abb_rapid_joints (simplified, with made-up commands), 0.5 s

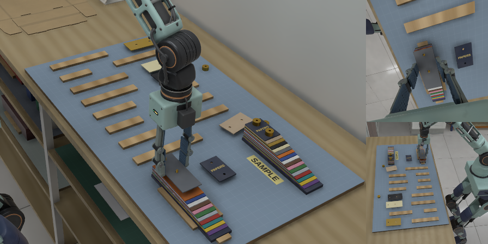R joints 14 45 -38 102 38 46 17, 394 -341 80, 0 0 -100, 100 1 0, 49. Torso joints 396. Base. Camera -142 -1113 894, 47 65 -60, 83 -55 5
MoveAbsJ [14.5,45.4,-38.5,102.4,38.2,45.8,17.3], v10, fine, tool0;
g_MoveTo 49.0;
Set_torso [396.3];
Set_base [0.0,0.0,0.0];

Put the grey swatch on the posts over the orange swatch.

MoveAbsJ [15.0,46.4,-37.6,102.5,38.9,44.7,16.8], v30, fine, tool0;
g_MoveTo 45.3;
Set_base [-0.1,-0.1,0.0];
